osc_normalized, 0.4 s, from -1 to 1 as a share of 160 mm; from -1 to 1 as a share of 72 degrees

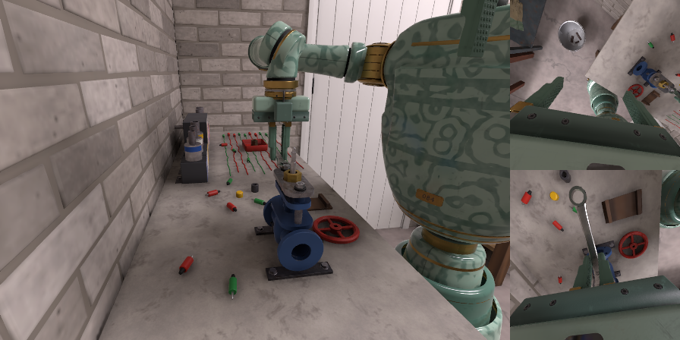R 459 -171 165, 0 0 -100, -92 40 0, 13. L 513 231 356, 0 0 -100, 0 -100 0, 110. Base. Camera 771 288 334, -45 -82 -35, -88 48 0

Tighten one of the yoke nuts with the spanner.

[0.006, 0.036, 0.002, 0.000, 0.000, -0.004, 1.00, 0.000, 0.000, 0.000, 0.000, 0.000, 0.000, -1.00, 0.000, 0.000, 0.000]
